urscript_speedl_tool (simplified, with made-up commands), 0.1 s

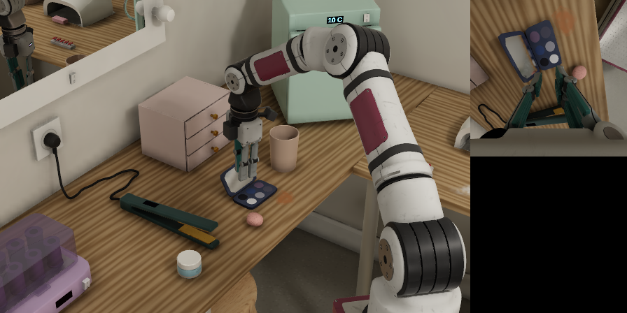R 12 1029 1537, -1 100 2, 52 3 -86, 24. Camera 1133, 0 54 84, 100 1 0

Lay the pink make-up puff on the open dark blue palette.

speedl(in_tool([-0.020, 0.179, 0.025, -0.02, 0.01, 0.77]), a=5)
rq_move(204)
